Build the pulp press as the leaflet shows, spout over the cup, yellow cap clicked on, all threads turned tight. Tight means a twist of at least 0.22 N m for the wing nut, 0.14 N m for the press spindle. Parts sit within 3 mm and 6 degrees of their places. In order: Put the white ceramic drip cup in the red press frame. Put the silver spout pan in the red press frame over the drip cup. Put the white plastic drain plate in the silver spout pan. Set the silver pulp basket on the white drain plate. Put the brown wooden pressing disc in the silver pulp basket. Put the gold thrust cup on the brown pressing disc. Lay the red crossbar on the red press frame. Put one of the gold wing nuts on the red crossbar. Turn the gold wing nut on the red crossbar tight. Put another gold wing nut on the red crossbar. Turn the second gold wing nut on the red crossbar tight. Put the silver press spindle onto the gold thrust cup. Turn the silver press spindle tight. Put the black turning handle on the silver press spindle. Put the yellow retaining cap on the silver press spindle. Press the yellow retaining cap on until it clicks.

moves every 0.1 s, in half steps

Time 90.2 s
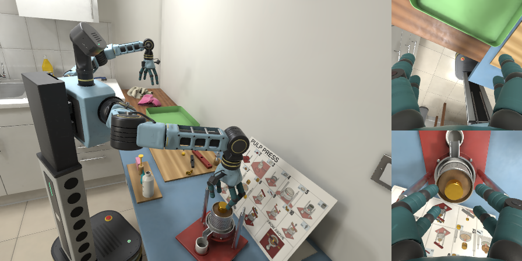C526 R536626391500600500428500570049t518467631i519533631m481534631r481467631e459570385 L432592607500600500575500434112t519566631i519434631m481434631r481566631e361558586

R490392601501478502500e514482511
R487430643501470502500e523494511
R486476673501460502500e536504513
R485510684500454500500e548516516
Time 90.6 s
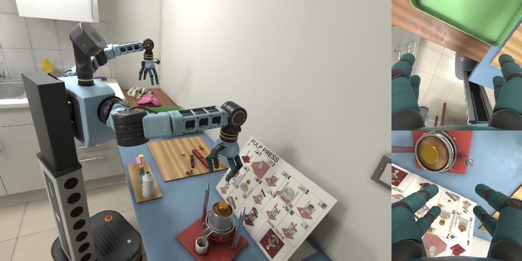C526 R535615409500600499420501560050t518467631i519533631m481534631r481467631e462568387 L432592607500600500575500434112t519566631i519434631m481434631r481566631e361558586

R484534687501448502500
R483550685503444501500
R482562683503440501500
R483570681503438501500
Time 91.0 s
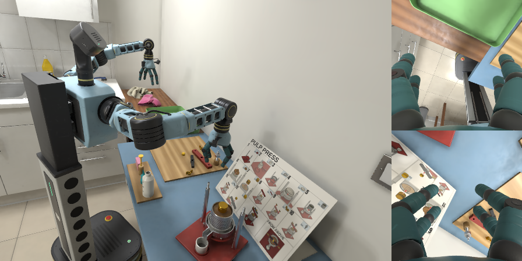C526 R532623440500600499405500531049t518467631i519533631m481534631r481467631e472572391 L432592607500600500575500434112t519566631i519434631m481434631r481566631e361558586

R482576679503438501500
R482580679503438501500
R481582677504436500500
R482582679504436498500
